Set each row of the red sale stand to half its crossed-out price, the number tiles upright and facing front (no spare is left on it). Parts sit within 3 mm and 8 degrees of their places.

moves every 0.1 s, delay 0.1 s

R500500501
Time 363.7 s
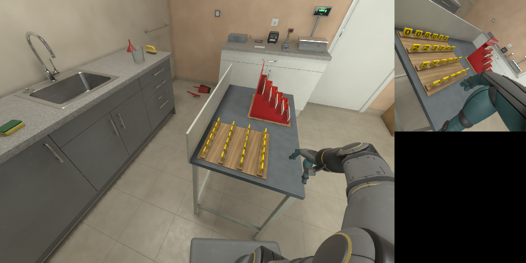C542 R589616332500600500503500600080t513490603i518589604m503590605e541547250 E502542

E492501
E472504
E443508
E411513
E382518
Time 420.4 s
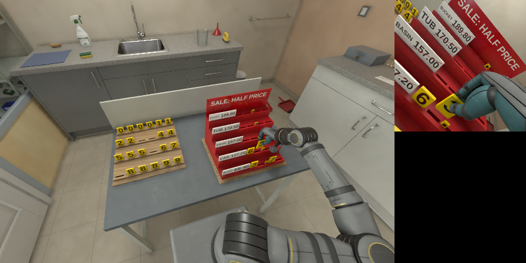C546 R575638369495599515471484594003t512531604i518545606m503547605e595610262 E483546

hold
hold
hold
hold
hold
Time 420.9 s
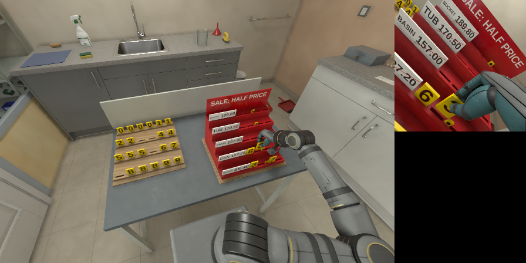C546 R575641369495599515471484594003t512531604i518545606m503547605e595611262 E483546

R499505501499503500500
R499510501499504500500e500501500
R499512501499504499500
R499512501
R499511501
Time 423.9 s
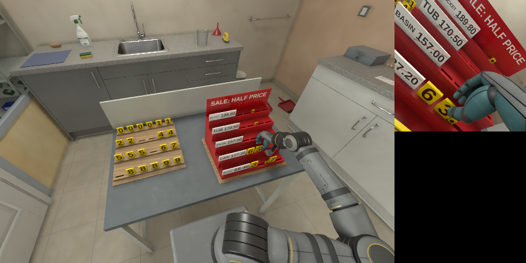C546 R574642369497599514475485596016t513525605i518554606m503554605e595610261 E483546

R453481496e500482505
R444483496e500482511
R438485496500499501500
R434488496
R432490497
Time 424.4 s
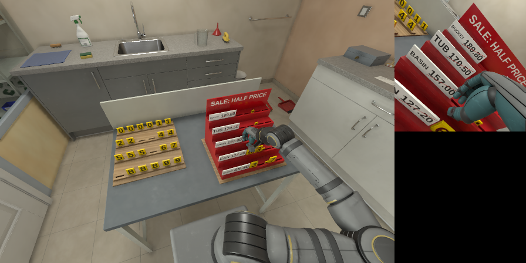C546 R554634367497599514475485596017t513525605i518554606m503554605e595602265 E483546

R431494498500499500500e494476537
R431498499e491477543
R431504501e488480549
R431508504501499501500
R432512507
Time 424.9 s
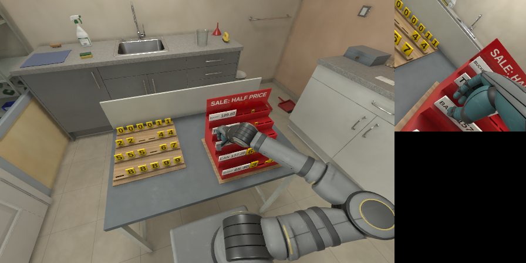C546 R524632366497599514474486595017t513525605i518554606m503554605e592591281 E483546

R433515510
R434519513500499501500
R436521515e458498560
R437522516e454505557
R437523517501499500500
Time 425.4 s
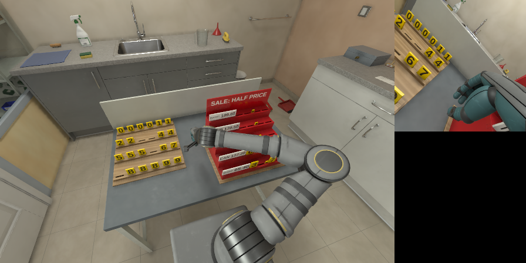C546 R495639370496599514473485595017t513525605i518554606m503554605e577585307 E483546

R439524517
R441525518501499500500
R445524517500499501500e449519533
R450523516
R458520514
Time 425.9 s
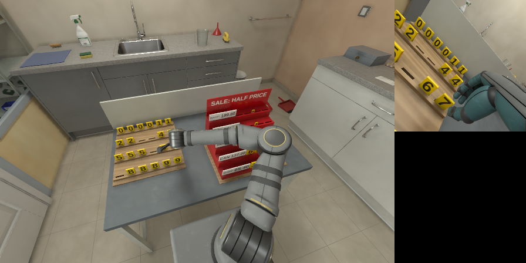C546 R468649377496599515472485595017t513525605i518554606m503554605e555589327 E483546

R467516512
R480510508
hold
hold
hold
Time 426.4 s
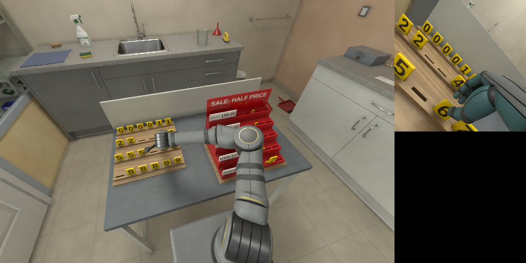C546 R455655381496599515471485595017t513525605i518554606m503554605e542595332 E483546

hold
hold
R501499500
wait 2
R502509500t500506500i500493500m500495500
R502517499
R501518499500499500500t500506500i500493500m500495500
R500512499t500506500i500492500m500494500
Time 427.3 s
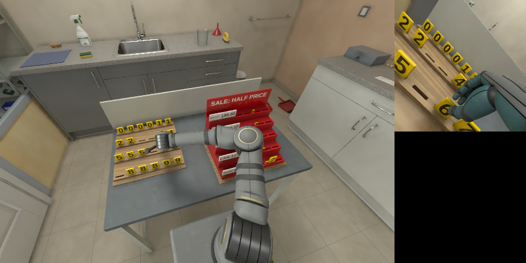C546 R455658381495599515472484595009t513528605i518550606m503550605e542596333 E483546

Rt500505500m500495500
R501500500t500500499i500498499m500494500
R501498500t501505498i499496498m500499499
R501495501t501508497i499495498
R500489501e501497499
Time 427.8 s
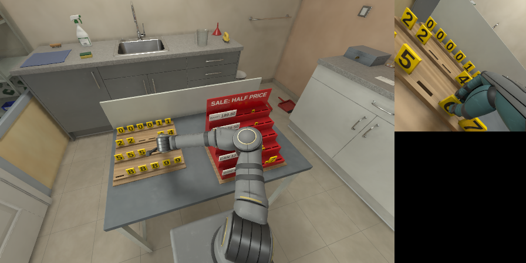C546 R455660381495599515471485594003t513529605i518545606m503545606e542597333 E483546

R502483499t500507498e503495498
R508480495m500498499e510492496
R517479489e519487492
R528477484e529484487
R538477481e536483482
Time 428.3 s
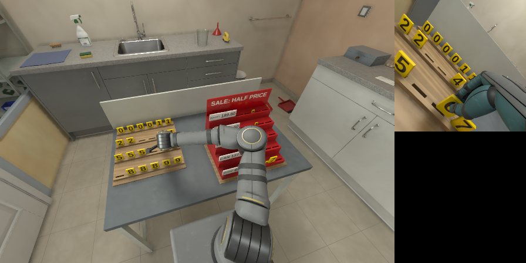C546 R458654380495599515471484594002t512531605i518545606m503547605e545594332 E483546

R546477480e543483476
R552477479e549484469
R557477479499500499500e552485461
R561478478e553489454
R563479480e552494447
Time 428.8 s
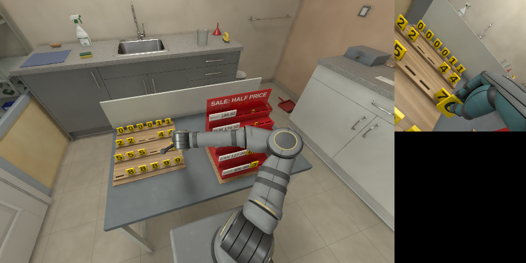C546 R477644371495599515471484594002t512531605i518545606m503547605e564587320 E483546

R564480481498500499500e550499441
R565481483e545505437
R566482486e540511434
R567484489498501500500e533516434
R568485493e526520436
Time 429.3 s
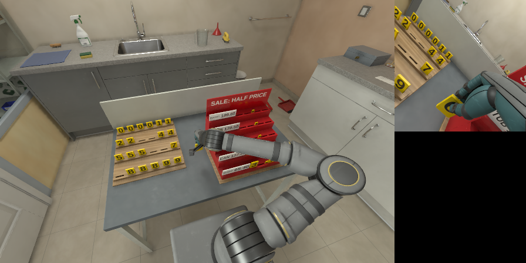C546 R505635363496599513471486595002t512531605i518545606m503547605e586587295 E483546

R568486497e518523443
R568487501499500499500e512522451
R568490505e508523460
R568492508498500499500e505520470
R568494511e503519480
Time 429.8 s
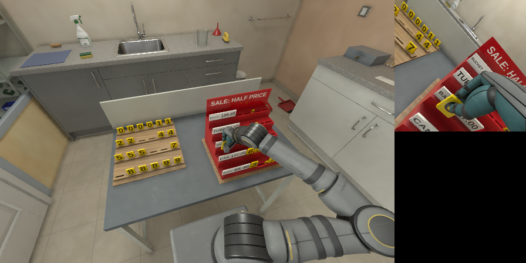C546 R534629362496599512471488595002t512531605i518545606m503547605e594596271 E483546

R568496512e502517487
R567499514e502517492
R565501514499500499500e501512500
R561504514e501511505
R556507514e501509508
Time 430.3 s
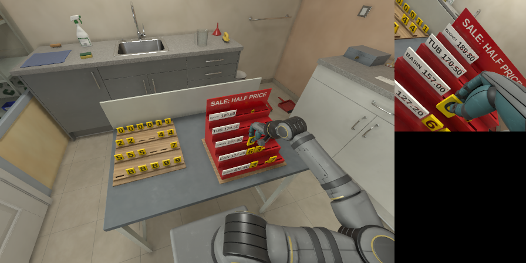C546 R564628367496599510471489595002t512531605i518545606m503547605e595604265 E483546

R549512513e501510507
R543517511e501511507
R533522509e501513506
R524525507499501499500e501512505
R513523505e500510503
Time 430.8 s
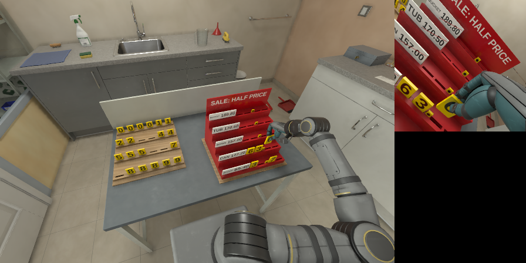C546 R585633372496599509471490595002t512531605i518545606m503547605e595609268 E483546

R506518502e500508501
R501510501
hold
hold
hold
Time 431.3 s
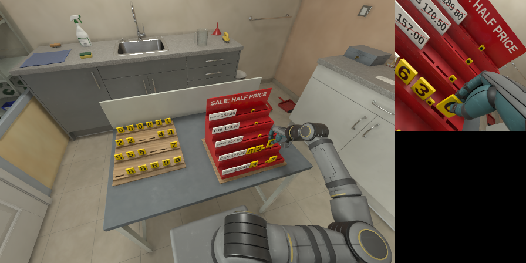C546 R589640373497600509472491595002t512531605i518545606m503547605e595612269 E483546

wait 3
R499500501
hold
hold
R499505501500502501500
R499509501501503502500
R499512501501503502500
R499511501
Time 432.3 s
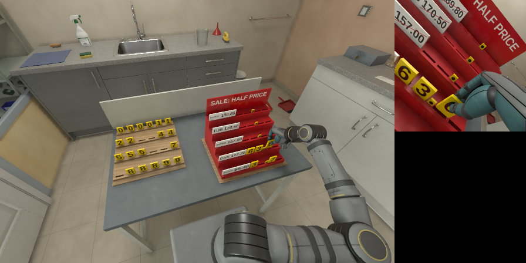C546 R588642374496599509474490596002t512531605i518545606m503547605e595613268 E483546

R499512501500501501500
R500511501
R500508501
hold
hold
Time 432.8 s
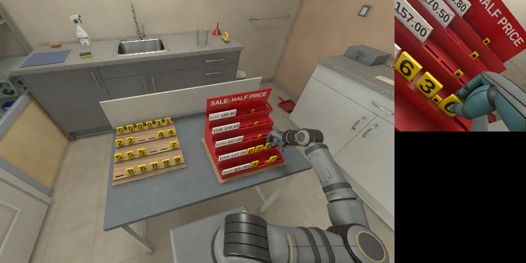C546 R588647374495599510475489596002t512531605i518545606m503547605e595615268 E483546

hold
Rt501505499i500497499
R499501500t500502500i500499500m500499500
Rt500499500i500501500m500501500
R500500500t500499500i500501500m500502500
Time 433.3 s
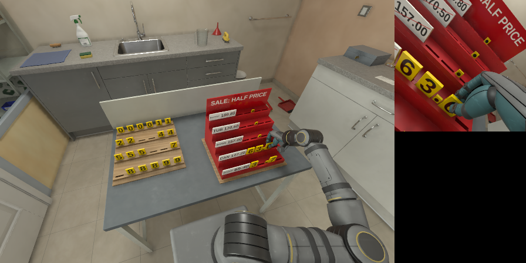C546 R588647374495599510475489596003t512530605i518546606m503547606e595615268 E483546

R500499501t500498500i500502500m500502500
R500498500t500497500i500503500m500503500
R500496500t500495500i500507500m500506500
R500493499
R500487500
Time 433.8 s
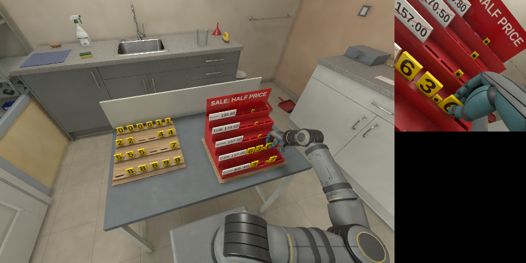C546 R588646374495599510475489596013t512526605i518551606m503552606e595615267 E483546

R498483499t501499500e500495501
R487480498e500494499
R474480496i500500499
R459482494
R449482492
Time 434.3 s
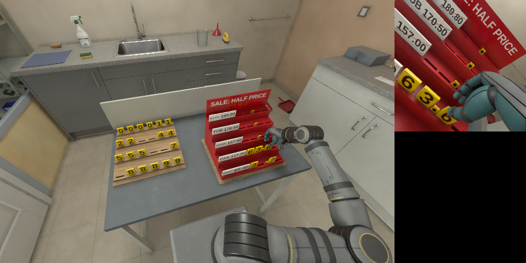C546 R583640372495599510475489596017t513524605i518553605m503554606e595613267 E483546

R440484491500499500500e500485496
R435486490e499484502
R433488490501499500500e499485505
R432490491e499483510
R431492492501499500500
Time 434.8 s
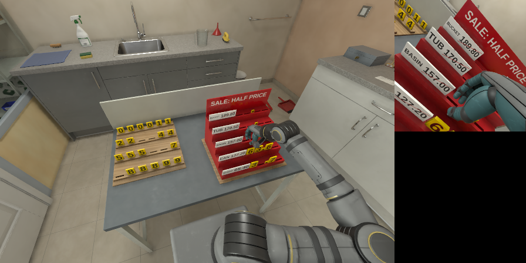C546 R557633368496599511475489596017t513524605i518554605m503554606e595605266 E483546

R431494493
R430498495501499501500e495477530
R430501497501499501500e492479539
R431505501501499501500e488480547
R432510505501499500500e482480554
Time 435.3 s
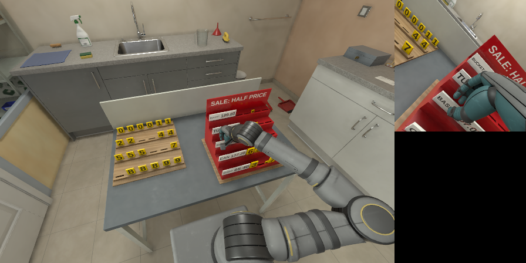C546 R527631365496599512474488596017t513524605i518554605m503554606e593595278 E483546

R433515510502499500500e475482559
R435520515e469488562
R438523520502499501500
R440525523
R442527526501499501500
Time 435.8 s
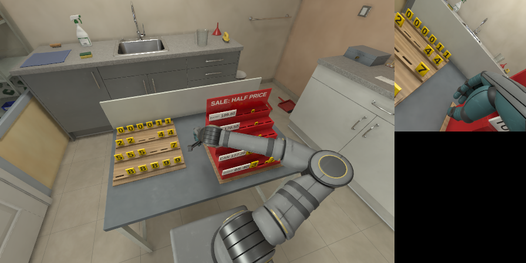C546 R498639371496599514472486595017t513524605i518554605m503554606e582588303 E483546

R444528527501499500500
R448529527e455517544
R453527526
R460524523
R468520519
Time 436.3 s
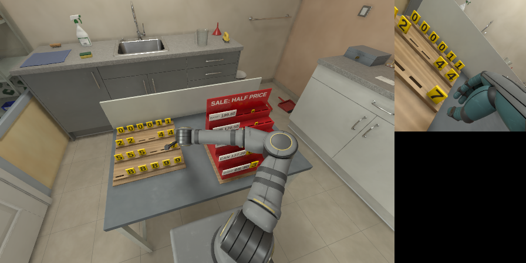C546 R475650381496599514471485595017t513524605i518554605m503554606e562592324 E483546

R481513512
R492506506
hold
hold
hold
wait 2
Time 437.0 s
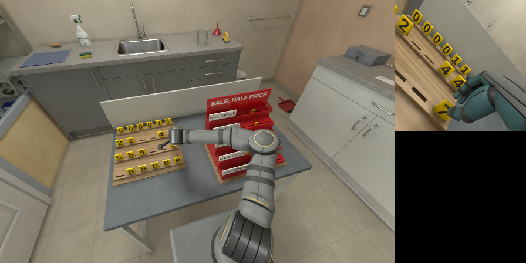C546 R468655385495599515471485595017t513524605i518554605m503554606e553596329 E483546

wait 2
R501509500501500500500t500507499i500496500m501494499
R501518500
R501519500t500506500i500496500m500494500
R501512500t500504500i500496500m500496500
Rt500504500i500496500m500496500
Rt500500499i500495500m500499500
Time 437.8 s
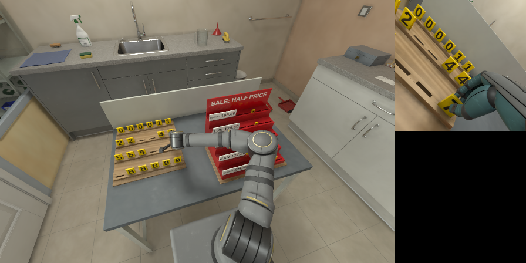C546 R469660385496599515471484594005t513531605i518549605m503548605e553598330 E483546

R500498500t500499500
R500495500t500505498i500498499m500498499
R500489500t500508498e502498499
R502483500
R508476497t501506499
